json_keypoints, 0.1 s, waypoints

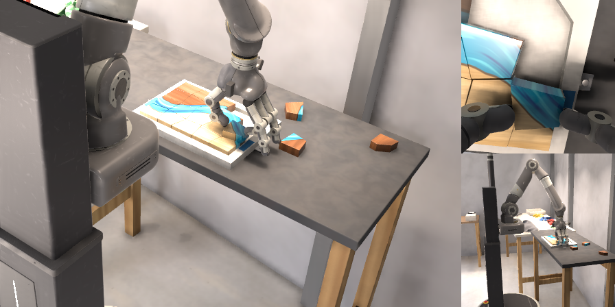R 453 -89 49, 0 -1 -100, 6 -100 1, 44, tips 0 -35 158, 30 94 177, 0 32 161, -30 95 176. Base. Camera -679 -729 926, 70 40 -59, 55 -83 9
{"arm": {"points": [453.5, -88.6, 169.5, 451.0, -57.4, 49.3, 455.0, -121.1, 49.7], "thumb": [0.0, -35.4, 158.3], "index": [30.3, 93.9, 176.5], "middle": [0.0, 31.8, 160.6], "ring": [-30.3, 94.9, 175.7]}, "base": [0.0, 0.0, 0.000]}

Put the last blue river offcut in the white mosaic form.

{"arm": {"points": [450.5, -88.6, 159.8, 448.9, -63.8, 39.9, 452.0, -112.9, 39.8], "thumb": [0.0, -28.8, 155.6], "index": [30.3, 94.0, 176.4], "middle": [0.0, 20.3, 156.0], "ring": [-30.3, 95.0, 175.6]}}
